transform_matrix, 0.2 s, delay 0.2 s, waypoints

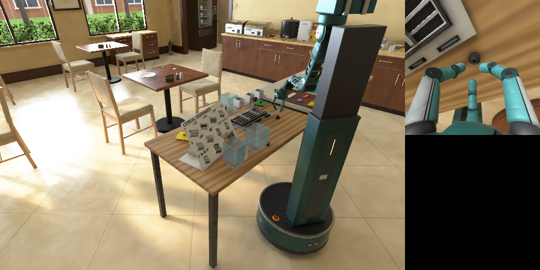R 472 -6 826, -4 4 -100, -44 -90 -2, 32, tips 0 -24 153, 21 12 152, -21 12 152. Base. Camera -1120 879 1613, 85 -14 -51, -18 -98 -2
matrix: 0.897 -0.440 -0.036 0.472 -0.438 -0.898 0.040 -0.006 -0.050 -0.020 -0.999 0.826; gripper: 0.032; thumb: 0.000 -0.024 0.153; index: 0.021 0.012 0.152; middle: -0.021 0.012 0.152
base: 0.000 0.000 0.000

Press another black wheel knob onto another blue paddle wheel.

matrix: 0.889 -0.456 -0.037 0.472 -0.454 -0.889 0.053 -0.009 -0.057 -0.030 -0.998 0.800; middle: -0.021 0.013 0.152
